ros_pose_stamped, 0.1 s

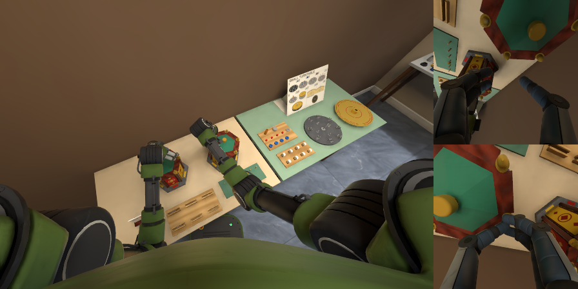R 557 9 1027, -3 4 -100, -71 70 5, 0, tips 0 -2 140, 12 3 143, -12 2 143. L 479 221 1099, 32 -27 -91, 64 77 0, 46, tips 0 32 146, 12 -31 146, -12 -31 147. Base. Head -3 60. Camera 100 -2 1823, 50 -3 -87, -5 -100 0
right_pose: {position: {x: 0.5571, y: 0.0093, z: 1.0274}, orientation: {x: 0.388, y: -0.921, z: -0.024, w: 0.009}}
right_gripper: {position: 0.0000}
right_thumb: {thumb_x: 0.0000, thumb_y: -0.0020, thumb_z: 0.1395}
right_index: {index_x: 0.0115, index_y: 0.0026, index_z: 0.1428}
right_middle: {middle_x: -0.0115, middle_y: 0.0023, middle_z: 0.1428}
left_pose: {position: {x: 0.4788, y: 0.2207, z: 1.0988}, orientation: {x: 0.333, y: 0.918, z: -0.076, w: 0.202}}
left_gripper: {position: 0.0459}
left_thumb: {thumb_x: 0.0000, thumb_y: 0.0321, thumb_z: 0.1458}
left_index: {index_x: 0.0115, index_y: -0.0308, index_z: 0.1464}
left_middle: {middle_x: -0.0115, middle_y: -0.0311, middle_z: 0.1465}
base: {forward: 0.0000, left: 0.0000, turn_left: 0.000}
head: {pan: -0.054, tilt: 1.049}

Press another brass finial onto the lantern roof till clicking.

right_pose: {position: {x: 0.5572, y: 0.0091, z: 1.0216}, orientation: {x: 0.388, y: -0.921, z: -0.024, w: 0.009}}
right_thumb: {thumb_x: 0.0000, thumb_y: 0.0003, thumb_z: 0.1392}
right_index: {index_x: 0.0115, index_y: -0.0013, index_z: 0.1419}
right_middle: {middle_x: -0.0115, middle_y: -0.0016, middle_z: 0.1419}
left_pose: {position: {x: 0.4789, y: 0.2204, z: 1.0988}, orientation: {x: 0.333, y: 0.918, z: -0.075, w: 0.202}}
left_gripper: {position: 0.0463}
left_thumb: {thumb_x: 0.0000, thumb_y: 0.0320, thumb_z: 0.1459}
left_index: {index_x: 0.0115, index_y: -0.0309, index_z: 0.1464}
left_middle: {middle_x: -0.0115, middle_y: -0.0317, middle_z: 0.1460}
base: {forward: -0.0001, left: 0.0001, turn_left: 0.000}
